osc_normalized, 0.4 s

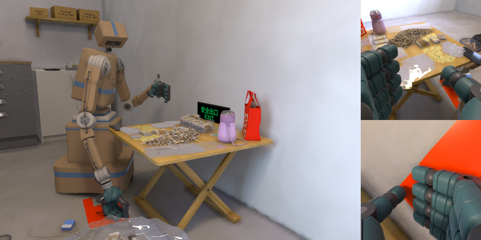R 273 -520 13, 40 -19 -89, -81 38 -45, 12, tips 0 -41 180, 43 -3 174, 14 -3 174, -14 -3 174, -43 -3 174. L 469 7 661, 9 -97 -24, -100 -9 0, 75, tips 0 52 180, 43 -49 184, 14 -49 184, -14 -49 184, -43 -49 184. Camera 591 -1979 883, 2 98 -20, 100 -1 1

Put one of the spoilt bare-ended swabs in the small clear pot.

[0.015, 0.002, -0.001, 0.001, 0.001, -0.033, 0.84, 0.000, 0.000, 0.000, 0.000, 0.000, 0.000, 0.000, 0.000, 0.000, 0.000, 0.000, 0.000, 0.000, 0.000, 0.000, 0.000, 0.000, 0.000, 0.000, 0.000, 0.000, 0.04, 0.000, 0.000, 0.000, 0.000, 0.000, 0.000, 0.000, 0.000, 0.000, 0.000, 0.000, 0.000, 0.000, 0.000, 0.000]
